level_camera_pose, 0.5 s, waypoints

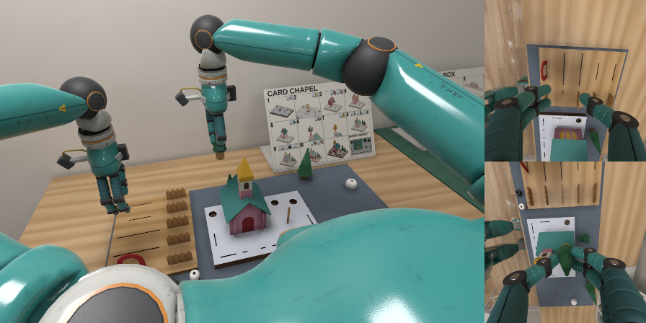R -64 333 556, 1 100 -1, -24 1 97, 16, tips 0 -17 145, 12 16 146, -12 16 146. L -279 406 443, 0 100 0, -23 0 97, 43, tips 0 30 146, 12 -29 147, -12 -29 147. Base. Camera 1429, -1 58 82, 100 3 0
R484583389501600499476501597016t500500500i500500500m500500500 L430602361500600500477500597043t500500500i500500500m500500500 B500500500

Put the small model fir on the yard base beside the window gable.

R475600388500600500476500597002t500508497i500493497m500494498 L430601361500600500477500597042
